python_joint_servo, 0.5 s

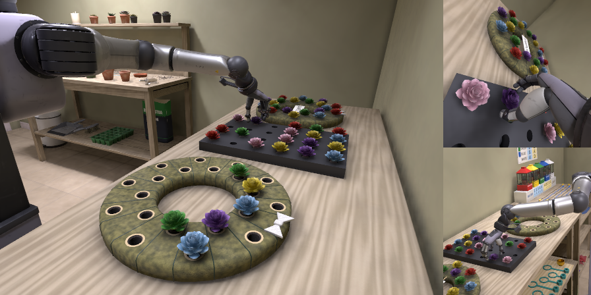R joints 85 -14 -85 89 122 -57 -50, 535 -439 911, 0 0 -100, 82 -57 0, 51, tips 13 7 105, 20 72 106, 5 70 105, -8 34 55. Torso joints 772. Base. Camera -339 -690 1177, 84 37 -39, 40 -91 1
arm.servo_j([1.492, -0.246, -1.486, 1.558, 2.133, -1.003, -0.879])
arm.gripper.move(0.051)
arm.move_thumb(0.013, 0.007, 0.105)
arm.move_index(0.020, 0.072, 0.106)
arm.move_middle(0.005, 0.070, 0.105)
arm.move_ring(-0.008, 0.034, 0.055)
torso.move(0.772)
base.move(0.000, 0.000, 0.000)

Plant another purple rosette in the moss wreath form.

arm.servo_j([1.490, -0.248, -1.483, 1.558, 2.136, -0.999, -0.881])
arm.gripper.move(0.044)
arm.move_thumb(0.013, 0.009, 0.105)
arm.move_index(0.020, 0.062, 0.106)
arm.move_middle(0.005, 0.067, 0.105)
